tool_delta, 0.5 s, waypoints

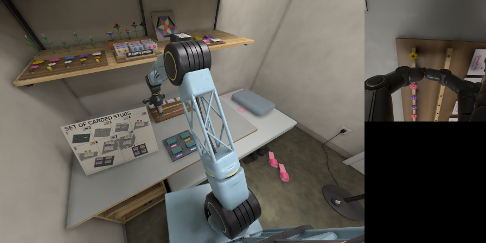R -192 662 740, -3 100 4, -47 -5 88, 0, tips 0 -14 158, 30 116 164, 0 9 160, -30 116 165. Base. Camera 1496, 0 72 69, 100 0 0

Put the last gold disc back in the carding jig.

R469375491498500499501t500501500m500499499r500504496 B500500500
